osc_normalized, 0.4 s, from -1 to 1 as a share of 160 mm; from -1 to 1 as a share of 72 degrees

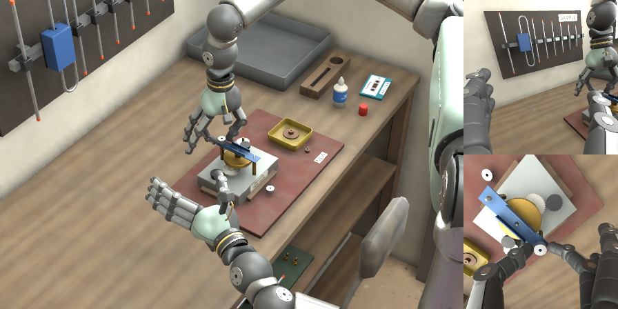R 569 -212 115, 0 0 -100, 90 43 0, 19, tips 0 -19 144, 23 82 144, 0 17 146, -23 79 144. L 577 71 224, 66 -74 14, -70 -67 -24, 126, tips 0 76 145, 23 -74 147, 0 -74 147, -23 -74 147. Base. Camera 278 1133 1249, 15 -74 -65, -98 -18 -1

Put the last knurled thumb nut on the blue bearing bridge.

[-0.163, 0.065, 0.210, 0.000, 0.000, 0.162, 0.61, 0.000, 0.011, 0.003, 0.000, 0.081, -0.062, 0.000, 0.003, 0.004, 0.000, 0.093, -0.056, 0.000, 0.000, 0.000, 0.000, 0.000, 0.000, -1.00, 0.000, 0.000, 0.000, 0.000, 0.000, 0.000, 0.000, 0.000, 0.000, 0.000, 0.000, 0.000, 0.000, 0.000, 0.000]
